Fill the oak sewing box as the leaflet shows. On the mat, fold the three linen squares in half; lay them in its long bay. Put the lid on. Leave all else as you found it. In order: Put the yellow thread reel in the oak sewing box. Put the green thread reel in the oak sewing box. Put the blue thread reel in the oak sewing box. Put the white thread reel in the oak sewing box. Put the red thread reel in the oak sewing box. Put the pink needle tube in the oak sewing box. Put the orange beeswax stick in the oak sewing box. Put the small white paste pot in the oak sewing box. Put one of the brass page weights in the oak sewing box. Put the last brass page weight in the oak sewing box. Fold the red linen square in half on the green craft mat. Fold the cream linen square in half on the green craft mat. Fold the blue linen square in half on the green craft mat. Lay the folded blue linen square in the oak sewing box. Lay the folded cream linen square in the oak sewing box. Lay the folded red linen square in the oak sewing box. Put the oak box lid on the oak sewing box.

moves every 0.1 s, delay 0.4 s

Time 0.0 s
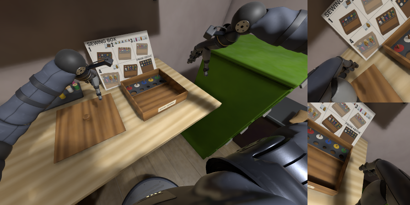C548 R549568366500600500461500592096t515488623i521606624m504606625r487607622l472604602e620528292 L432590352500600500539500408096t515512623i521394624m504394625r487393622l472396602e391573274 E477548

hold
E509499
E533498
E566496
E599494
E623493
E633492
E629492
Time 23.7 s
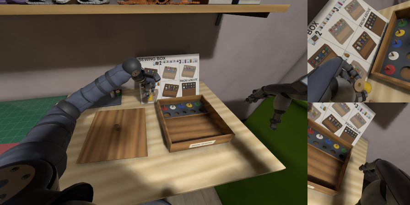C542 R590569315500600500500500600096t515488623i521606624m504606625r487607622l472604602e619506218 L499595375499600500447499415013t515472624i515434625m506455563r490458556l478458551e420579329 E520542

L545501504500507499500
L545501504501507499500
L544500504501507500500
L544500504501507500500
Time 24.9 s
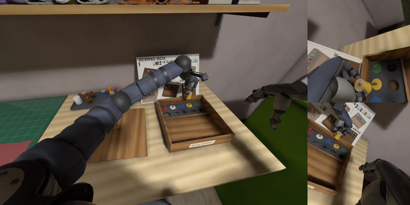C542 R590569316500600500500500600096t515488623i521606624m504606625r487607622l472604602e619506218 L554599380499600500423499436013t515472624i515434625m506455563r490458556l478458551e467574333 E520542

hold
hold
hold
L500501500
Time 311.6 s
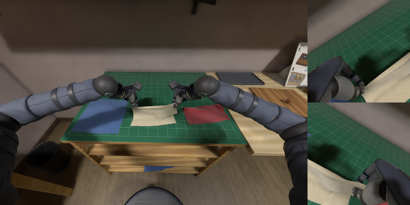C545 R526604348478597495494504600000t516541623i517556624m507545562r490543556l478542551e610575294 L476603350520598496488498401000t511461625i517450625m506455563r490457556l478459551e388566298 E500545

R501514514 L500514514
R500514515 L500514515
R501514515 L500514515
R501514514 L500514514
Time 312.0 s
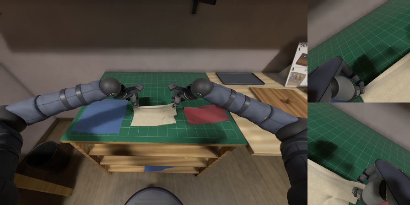C545 R526610355478597495493504600000t516541623i517556624m507545562r490543556l478542551e608578295 L476610357520598496488498401000t511462625i517450625m506455563r490457556l478459551e390568299 E500545

R501513513 L500513513
R500509511 L500509511
R501506508 L500505508
R501504506 L500504506
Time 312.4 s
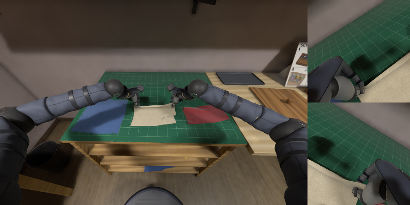C545 R526616361478597495494504600000t516541623i517556624m507545562r490543556l478542551e606580295 L476616363520598496488498401000t511462625i517450625m506455563r490457556l478459551e392571300 E500545

R501503506 L500504505
R500503506 L500503506
R500503506 L500503506
hold
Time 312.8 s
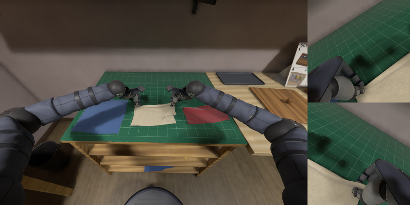C545 R526620366478597495494504600000t516541623i517556624m507545562r490543556l478542551e604582296 L476620368521598496488498401000t511462625i517450625m506455563r490457556l478459551e395573302 E500545

L500501501
hold
R501500500
Li504520491
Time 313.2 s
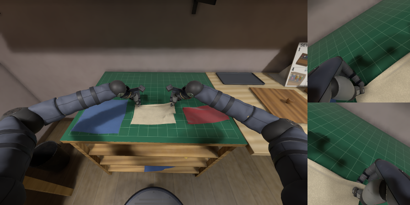C545 R526622368478597495494504600000t516541623i517556624m507545562r490543556l478542551e603582297 L477621370521598496488499401000t511462625i517450625m506455563r490457556l478459551e396573302 E500545

Rt500501500i500498500m500500502r500499502l500499501 Lt505483494i502511495m500501503r500501502l500500501
Rt500492501i499506501m500499507r500499504l501498505 Lt504499498i500495500m500501506r500502506l501501503
Rt499486501i498511501r500498508l500499506 Lt503511499i498484501m500502508l500501505
Rt500486501i499511501r500499505l501498507 Lt504513499i498481500m500501508l500501504
Rm500500502 Li498485500m500500503r500500502
Rt500497500m500500502r500500502 Lt500505500i499495500m500500502r500500502l500500502
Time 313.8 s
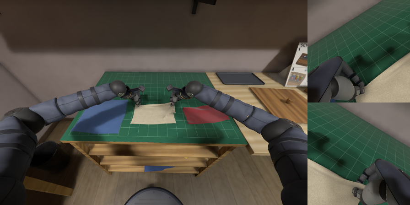C545 R527622369478597495494504600000t516541623i517556624m507545563r490542556l478542551e603582297 L477622370521598496488499401000t511462625i517450625m506455563r490458556l478459551e396574302 E500545

Lm500499502r500500502
Rm500500502r500500502 Lr500500502l500500502
R499499500m500500502r500500502 L500499500r500500502
R500498500 L500498500r500500502
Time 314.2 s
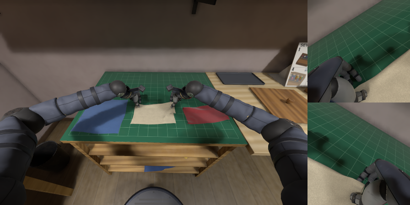C545 R527622369478597495494504600013t515527624i515567626m507544570r490541563l479539559e603582297 L476622370520598496488499401013t515473624i515433625m506457572r490459562l478460556e396574302 E500545

R500498500m499500502 L500497500
R500498499 L500497499l501501501
R500495498 L500495498
R500492497m500500501 L500492497
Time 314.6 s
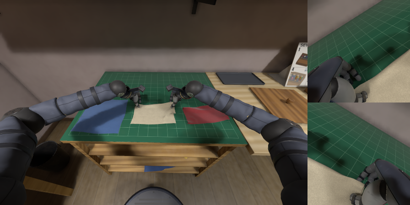C545 R526622369478597495494504600014t515526624i515568626m507544572r490541565l479539559e603582297 L476621370520598496488499401015t515474624i515432626m506456574r490459565l478460558e396574302 E500545

R500490496 L500490496
R500491495 L500491495
R499496491498499500500 L499496486498500500500
R498500486497499500500 L499501476496501500500
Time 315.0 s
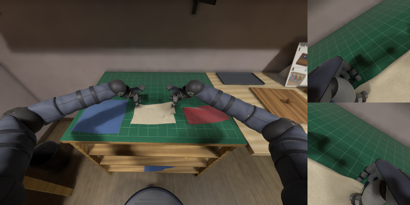C545 R527620368478597495494503600014t515526624i516568626m506544574r490541566l479539559e603581297 L476620370520598496488499401015t515474624i515432626m506456574r490460566l479461559e396573302 E500545

R498502483496499500500 L498503471495501501500e490498493
R498502482496499499500 L499503471495501501500e491496494
R498503482496499499500 L499502471495501501500
R499504484496499500500e505497497 L499504473495501501500
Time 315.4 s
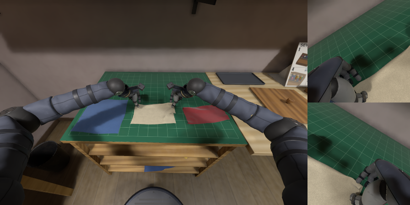C545 R526617365478597493493505600014t515526624i516568626m506544574r490541566l479539559e604580297 L476617365521598494488497401015t515474624i515432626m506456574r490460566l479461559e394572301 E500545

R499507490 L499507483
R499508497 L500509494
R500508500 L501508499
R500505501 L500505501
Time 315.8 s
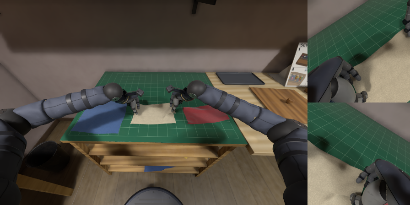C545 R525619357479597488492511599014t515526624i516568626m506544574r490541566l479539559e606581296 L476618352519597487486490401015t515474624i515432626m506456574r490460566l479461559e390571299 E500545

R500503500 L500503500
R500502499 L500502500
R500502500 L500502500
R500502500 L500502500
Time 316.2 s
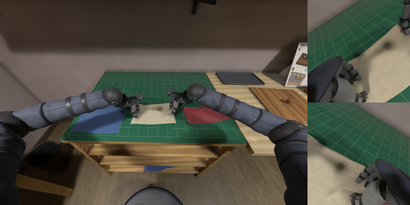C545 R525622356478597486491512599014t515526624i516568626m506544574r490541566l479539559e607581295 L476622349519597486486488402015t515474624i515432626m506456574r490460566l479461559e389572297 E500545

R500502500 L500502500
hold
hold
hold
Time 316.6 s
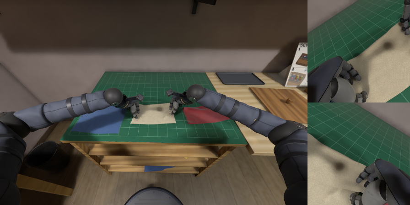C545 R525623356478597487491512599014t515526624i516568626m506544574r490541566l479539559e606582295 L476623350519597486486488402015t515474624i515433626m506456574r490460566l479461559e389573297 E500545

Ri499500499
R500501498 L500501498
R500501495 L500501496499500500500
R499500493i499499500 L499502495i500500499
R499500493 L499502495
R499500493 L499501495
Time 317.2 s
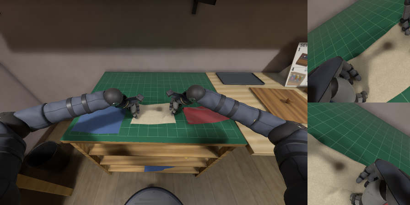C545 R525623356478597487491512599014t515526624i515567625m506544574r490541566l479539559e607582295 L476623350519597486486489402015t515474624i515433626m506456574r490460566l479461559e389573297 E500545

R500501493 L499501495i500501500
R500501493 L499501495
R499501493 L499501495
R499501493 L499501496
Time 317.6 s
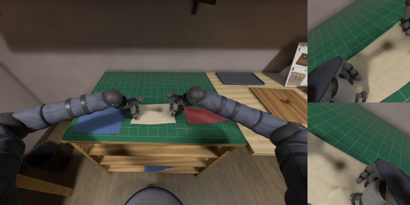C545 R525623353478597487491512599014t515526624i515567625m506544574r490541566l479539559e607582294 L475623348519597486486488402015t515474624i515432625m506456574r490460566l479461559e389573297 E500545

R499500492i500499500 L499501496
R499500492i500499501 L499501495i500501501
R499501493 L499501495
R499501493 L499501495
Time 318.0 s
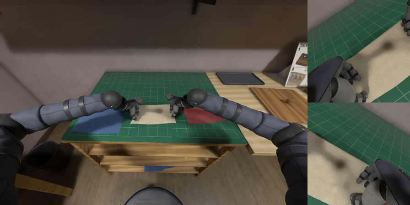C545 R525623350478597487492512599014t515526624i515567625m506544574r490541566l479539559e608582293 L475623346519597486486488402015t515474624i515433625m506456574r490460566l479461559e388573296 E500545

R499501493 L499502495
R500502492 L499502495
R500502492i500499499 L500502495
R500501494 L500502496
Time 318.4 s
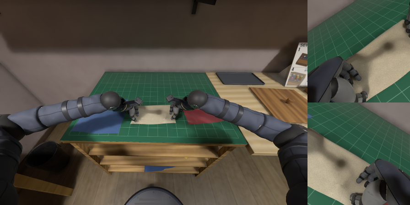C545 R524623347478597487491511599014t515526624i515568626m506544574r490541566l479539559e609583292 L474622344519597486486488402015t515474624i515432626m506456574r490460566l479461559e387573295 E500545

R499501497 Li500502499
hold
L500501499
hold
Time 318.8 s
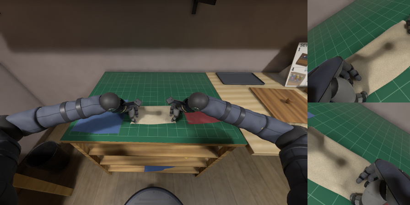C545 R524623344478597487492511599014t515526624i515567626m506544574r490541566l479539559e610583291 L474622343519597486486488402015t515474624i515432626m506456574r490460566l479461559e386573294 E500545

R500501499 L500501498
R500501497 L499501496i500499500
R500501494 L499501494
R500501493 L499501493
R500501494i500501500 L500501493
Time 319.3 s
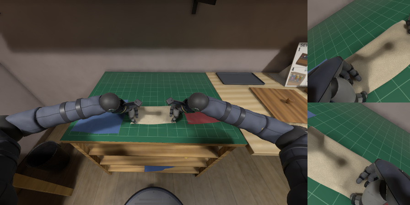C545 R524623343478597487491512599014t515526624i515567625m506544574r490541566l479539559e610583291 L474623342519597485486488402014t515474624i515434625m506456574r490460566l479461559e386573294 E500545

R500501494 L500501494
R500501495 L499501495
hold
hold
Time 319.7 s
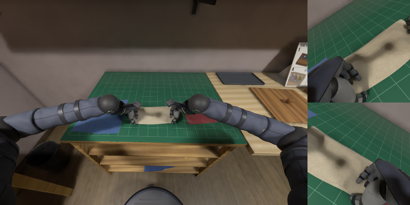C545 R524623341478597487491512599014t515526624i515567625m506544574r490541566l479539559e611583290 L474623340519597486486488402015t515474624i515433625m506456574r490460566l479461559e385573293 E500545

L500501500
Ri500499500
R500499500 L500499500i499500501
R500496500 L500496500
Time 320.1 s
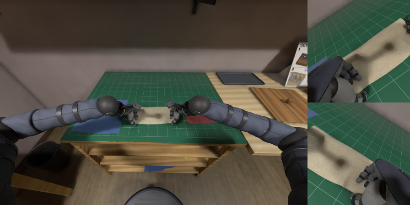C545 R524623340478597487491512599015t515526624i515568625m506544574r490541566l479539559e611583289 L474623338519597485486488402015t515474624i515433625m506456574r490460566l479461559e385574293 E500545

R500494500 L500494500
R500492500 L500493500
R500486503 L500487503i500500499
R500476508 L500476507e500485505
R500469511 L500468511
R500466512e497482511 L501466512
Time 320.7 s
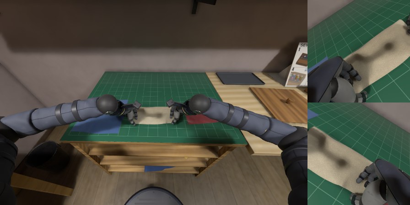C545 R524621340478597486491512599014t515526624i515567625m506544574r490541566l479539559e611583290 L474621338519597485486488402015t515474624i515432626m506456574r490460566l479461559e385573293 E500545

R500473509 L501473509
R500487504 L500487504
hold
hold
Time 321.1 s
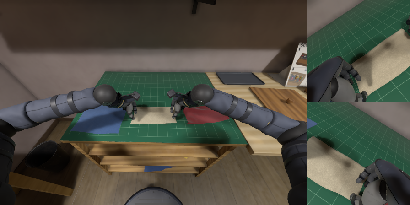C545 R524611343478597487491512599014t515526624i515567625m506544574r490541566l479539559e610579292 L474610341519597485486488402015t515474624i515433625m506456574r490460566l479461559e385568295 E500545

B500500501
B500500509
B500500524
B500500541
R498499500 L498500500 B500500554
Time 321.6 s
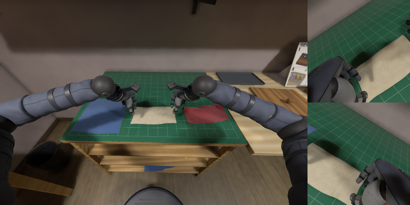C545 R524605345478597486491512599014t515526624i515567625m506544574r490541566l479539559e609575295 L474605343519597485486488402015t515474624i515433625m506456574r490460566l479461559e386565296 E500545

B500500563
R498500500 B500500568
L499499499 B500500569
B500500565
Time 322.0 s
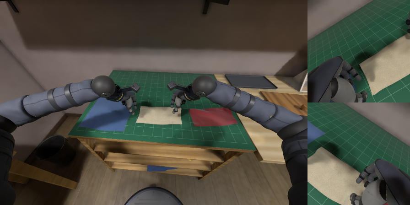C545 R524605345478597486491512599014t515526624i515567625m506544574r490541566l479539559e609575295 L474605343519597485486488402015t515474624i515433625m506456574r490460566l479461559e386565296 E500545

B500500556
L501500500 B500500544
R502500499 B500500528
L502500500 B500500512
